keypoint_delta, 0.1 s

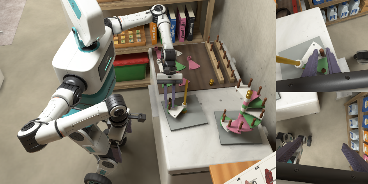R -119 994 581, 0 100 0, -26 0 -97, 128. L 93 1156 898, -3 80 -60, -100 1 6, 24. Base. Camera 1248, -5 76 65, 100 6 0

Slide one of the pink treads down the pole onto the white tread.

R500500500 L500492502501500500501500500 B500500500
